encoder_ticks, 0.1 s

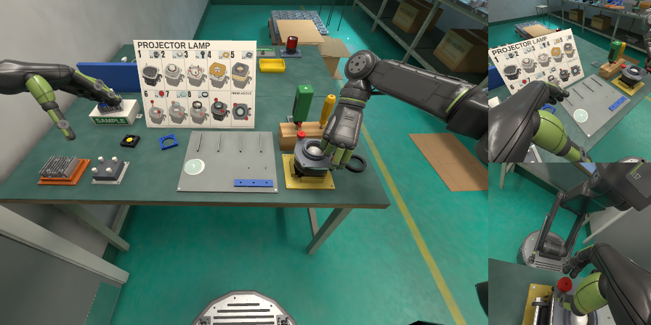R joints 90 39 -97 68 122 -107 -125, 461 -254 120, -1 0 -100, -92 39 1, 31, tips 15 24 124, 24 70 126, 7 70 125, -10 40 66, -21 39 59. L joints 53 71 -26 100 111 -79 17, 440 292 287, -21 -53 -82, -93 36 1, 96, tips 15 12 123, 21 -106 124, 4 -106 125, -13 -107 122, -28 -104 102. Torso joints 399. Base. Head -1 51. Camera 100 0 554, 63 -1 -78, -2 -100 0
3072,2495,947,2825,3442,833,622,31,15,24,124,24,70,126,7,70,125,-10,40,66,-21,39,59,2656,2855,1751,3185,3310,1146,2239,96,15,12,123,21,-106,124,4,-106,125,-13,-107,122,-28,-104,102,399,0,0,2048,2038,2626

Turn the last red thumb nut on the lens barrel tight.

3136,2426,836,2844,3377,775,348,31,15,24,124,24,70,125,7,70,125,-10,40,66,-21,39,59,2656,2855,1752,3186,3311,1145,2239,96,15,12,123,21,-106,124,4,-106,125,-13,-107,122,-28,-104,102,398,0,0,2048,2038,2626
